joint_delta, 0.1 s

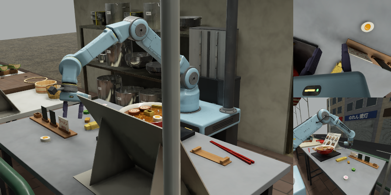R joints 3 44 -7 76 13 53 109, 727 -28 105, 33 20 -92, 55 -83 1, 53. Torso joints 449. Base. Camera 1309 1106 540, -64 -72 -29, -74 67 -3

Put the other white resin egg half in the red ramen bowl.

R525558483426522498528500
